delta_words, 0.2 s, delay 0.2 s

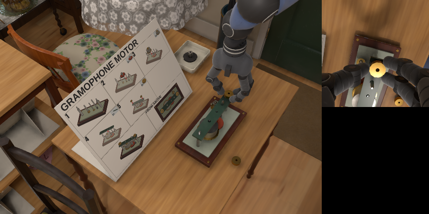R 178 762 601, 4 100 -1, 91 -4 -42, 21, tips 0 -22 176, 15 22 178, -15 21 178. Base. Camera 882, -3 81 58, 100 4 0

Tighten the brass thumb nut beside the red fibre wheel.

R down 1 near 1 open 10t500494500i500505500m500505500 B500500500
